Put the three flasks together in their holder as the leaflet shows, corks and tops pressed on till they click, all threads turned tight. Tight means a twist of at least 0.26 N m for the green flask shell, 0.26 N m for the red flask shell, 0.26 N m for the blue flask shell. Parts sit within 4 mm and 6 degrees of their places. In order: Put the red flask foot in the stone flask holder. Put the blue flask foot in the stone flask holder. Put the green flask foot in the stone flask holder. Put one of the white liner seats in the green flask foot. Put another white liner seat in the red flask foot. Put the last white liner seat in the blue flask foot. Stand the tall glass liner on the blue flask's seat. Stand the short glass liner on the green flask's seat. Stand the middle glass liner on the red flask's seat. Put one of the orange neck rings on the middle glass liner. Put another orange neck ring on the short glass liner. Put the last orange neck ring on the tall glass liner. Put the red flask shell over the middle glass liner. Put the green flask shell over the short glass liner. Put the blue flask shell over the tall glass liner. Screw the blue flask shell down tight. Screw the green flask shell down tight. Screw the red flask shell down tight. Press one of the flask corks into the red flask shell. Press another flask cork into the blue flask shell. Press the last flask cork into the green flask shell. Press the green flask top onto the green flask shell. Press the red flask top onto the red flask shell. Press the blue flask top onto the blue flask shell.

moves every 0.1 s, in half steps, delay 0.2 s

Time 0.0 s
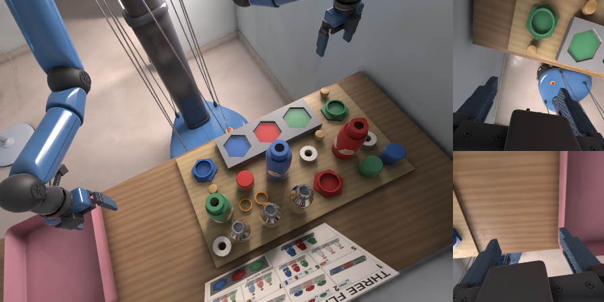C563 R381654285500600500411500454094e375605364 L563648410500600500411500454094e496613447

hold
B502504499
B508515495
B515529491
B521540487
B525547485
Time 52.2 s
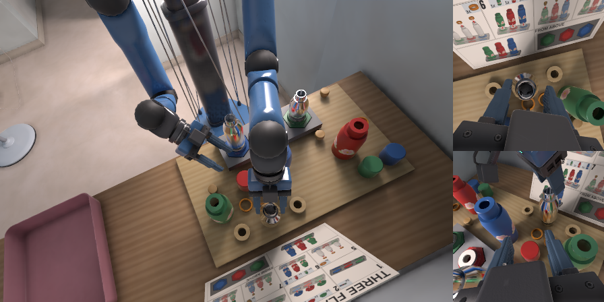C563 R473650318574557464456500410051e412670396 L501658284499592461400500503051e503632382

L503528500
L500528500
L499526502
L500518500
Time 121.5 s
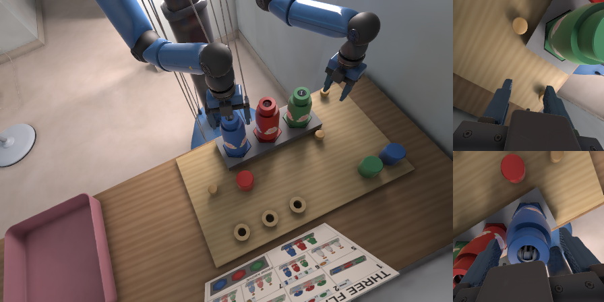C563 R477654351501599486400500495094e417619406 L564672382494600493424500565051e516619445

R520454504493458499500 L501566572493426502500
R533470506502434501478 L501554550494442501500
R542482511505418504500 L501536527496460499500
R546492516505412504500 L500518510498478499500
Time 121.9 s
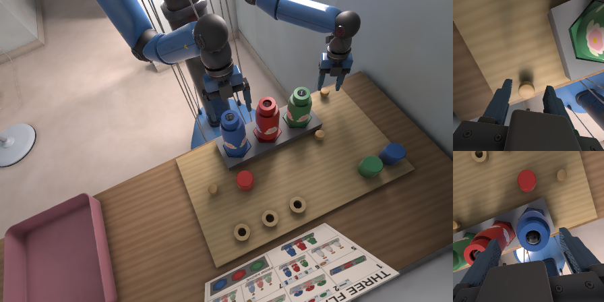C563 R479643352505597476402500480094e417620407 L565685398497599485401500516051e505620458

R546500519505410504500 L500506503500492500500
R546506522503408503500
R545510526503408503500 L500500500
R545514526502406504500
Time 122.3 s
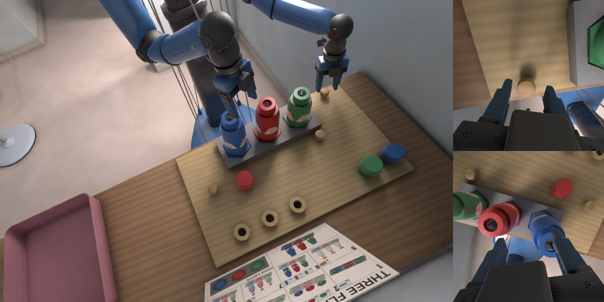C563 R489640355515598486434499425072e422619404 L565691402501599483400500496051e502620460

R547520525501404506500
R545520524499408504500
R542518521500416503500
R533514516500432503500
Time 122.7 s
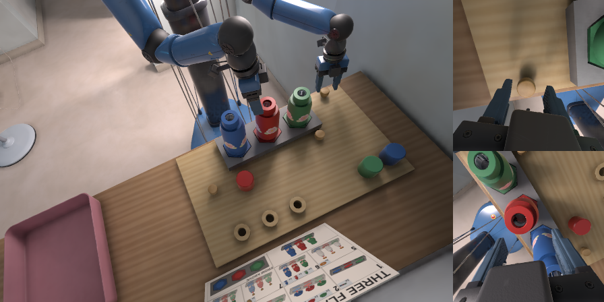C563 R500644361516599501509500400072e428617401 L565691402501599483400500496051e502620460

R518508509499452502500
R506502505500472500500
R502500501500488500500
R500500500
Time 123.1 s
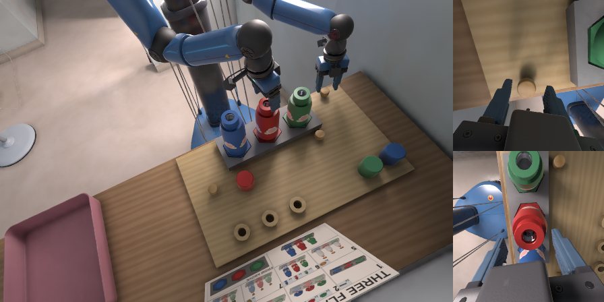C563 R506647364512599507552500414072e434615399 L565691402500599483400500496051e502620460

hold
hold
R498520499495500506500 L502508501
R497542497492500514500 L502516504
R497548497490500515500 L502522504
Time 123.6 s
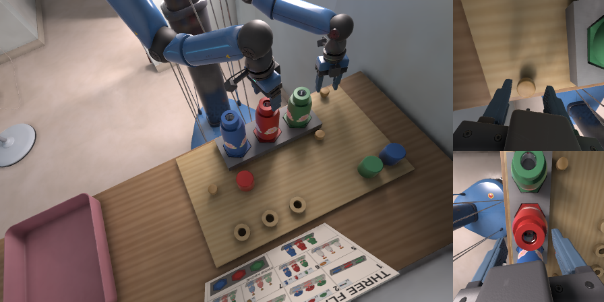C563 R506647364512599508554500416072e434615398 L565691402501599483400500496051e502620460

R500540497490496512500 L502522501
R498524499494476508500 L500518500
R500506500497450503500 L500514500
R500500500500424500500
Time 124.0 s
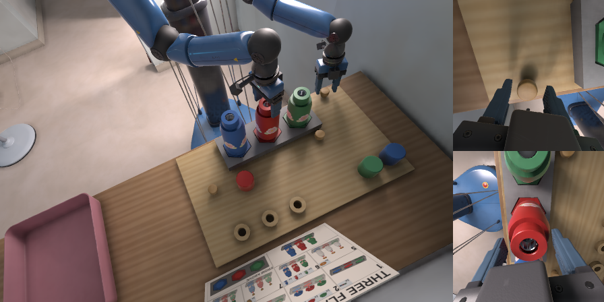C563 R506657364501600501555500417072e436614400 L565695402500599483400500496051e503620460

R499498502500408500500
R499498502500402500500
R500500500500400500500
R500500500500400500500
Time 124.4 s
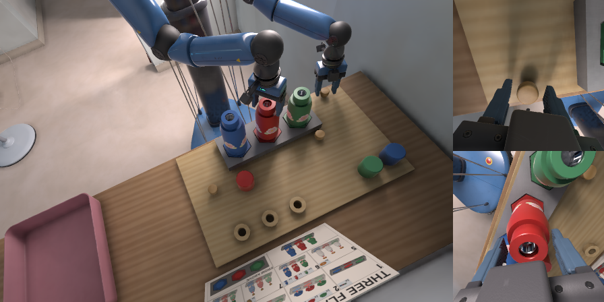C563 R506658363500600500585500448072e436614400 L565697402500599483400500496051e503620459

R500500500500400500500
R500500500500398500500
R500500500501404498500
R500498500501426498500
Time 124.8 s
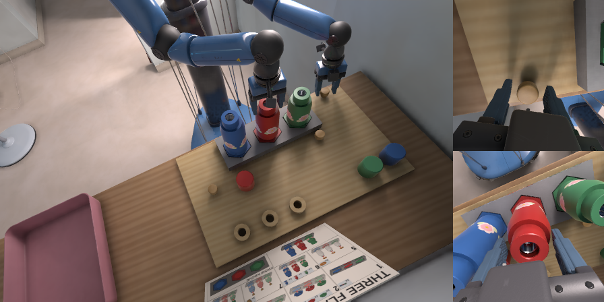C563 R506658363500600500598500520072e436614400 L565697402500599483400500496051e503620459

R499498502500450500500
R499500502500474500500
R500500500
hold
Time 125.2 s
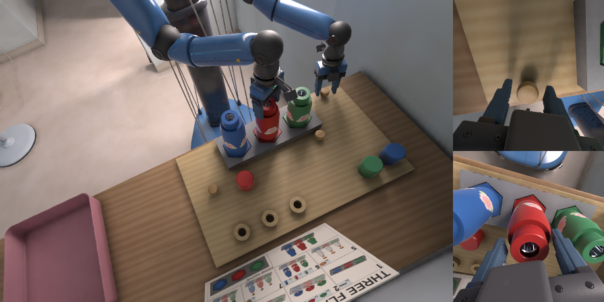C563 R506657364500600500564500577072e436614399 L565697402501599483400500496051e503620459

hold
R500500500500500500475
hold
hold
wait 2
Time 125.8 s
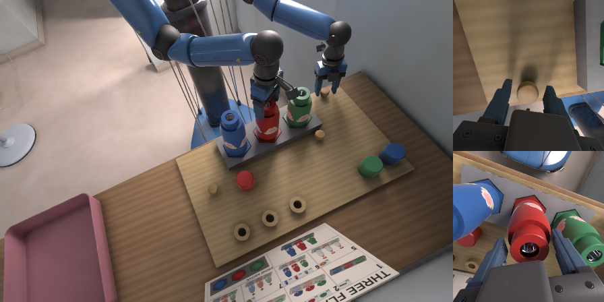C563 R506658363500600501561499579072e436614399 L565697402500599483400500496051e503620459

hold
hold
hold
R500498500500508500500
R500500500500550500500
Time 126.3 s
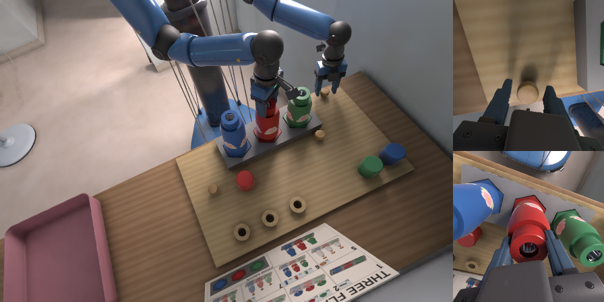C563 R506658364500600501561500579052e436614399 L565697402500599483400500496051e503620459

R500500500500594500500
R500500500500614500500
R498500499500618500500
R498500499500620500500
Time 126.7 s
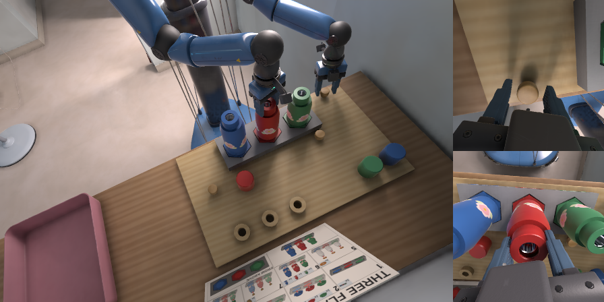C563 R506658364500600501586500552052e436614399 L565697402500599483400500496051e503620459

R500500500500620500500
R500500500499618502500
R500500500499618502500
R498500499500618500500
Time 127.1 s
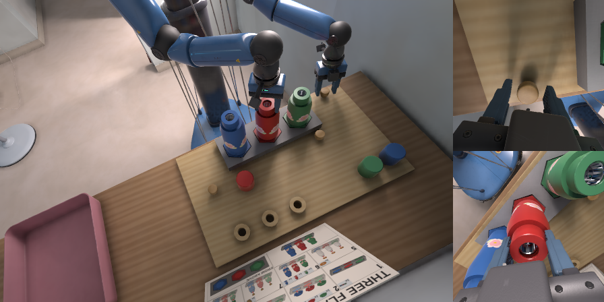C563 R506658364501600500594500465052e436614400 L565697402500599483400500496051e503620459

R498500499500618500500
R498500499500620500500
R500500500500618500500
R500500500500618500500
